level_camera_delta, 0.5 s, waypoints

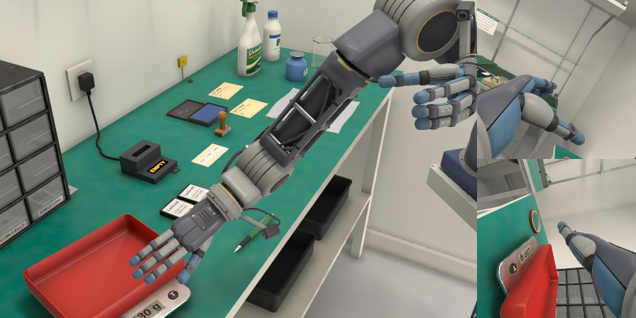R -102 577 588, -57 82 1, -48 -32 -82, 21, tips 50 84 65, 20 114 88, 3 120 93, -14 116 88. L 194 244 531, -99 8 -13, -11 19 98, 81, tips 13 10 103, 18 -89 104, 3 -89 105, -11 -90 102. Camera 669, 1 54 84, 100 -1 0

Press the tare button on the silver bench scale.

R500500500500500500479t469455504i494426516m501416474r506418469 L500500500
